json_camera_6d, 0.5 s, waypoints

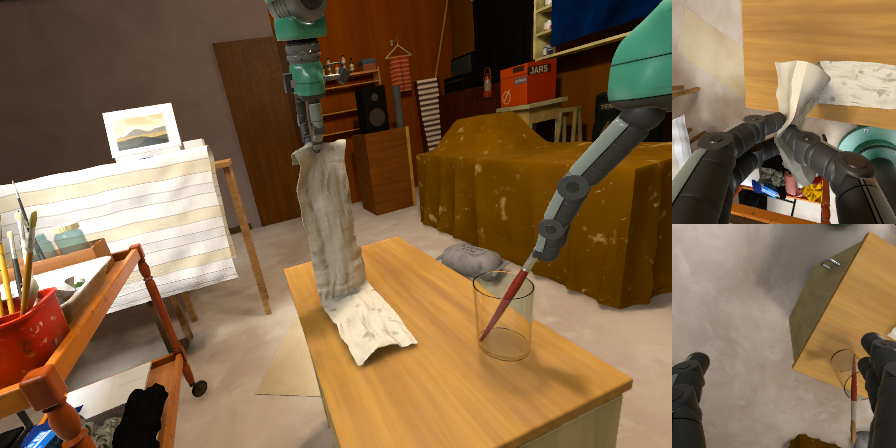R 221 18 187, 18 94 30, -69 -10 72, 126, tips 0 -75 146, 12 74 147, -12 74 147. L -41 -162 612, 9 84 54, 32 48 -81, 0, tips 0 6 145, 12 -6 147, -12 -7 146. Camera 374, -18 -94 -30
{"right": {"position": [0.221, 0.018, 0.187], "rotation": [-0.701, 0.339, -0.628, -0.690, -0.101, 0.717], "gripper": 0.126, "thumb": [0.000, -0.075, 0.146], "index": [0.012, 0.074, 0.147], "middle": [-0.012, 0.074, 0.147]}, "left": {"position": [-0.041, -0.162, 0.612], "rotation": [0.942, -0.248, 0.228, 0.324, 0.483, -0.813], "gripper": 0.000, "thumb": [0.000, 0.006, 0.145], "index": [0.012, -0.006, 0.147], "middle": [-0.012, -0.007, 0.146]}}

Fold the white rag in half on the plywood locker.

{"right": {"position": [0.221, 0.018, 0.188], "rotation": [-0.701, 0.338, -0.628, -0.690, -0.100, 0.717], "gripper": 0.126, "thumb": [0.000, -0.075, 0.146], "index": [0.012, 0.074, 0.147], "middle": [-0.012, 0.074, 0.147]}, "left": {"position": [-0.043, -0.124, 0.663], "rotation": [0.942, -0.254, 0.218, 0.315, 0.451, -0.835], "gripper": 0.000, "thumb": [0.000, -0.010, 0.137], "index": [0.012, 0.007, 0.141], "middle": [-0.012, 0.003, 0.141]}}
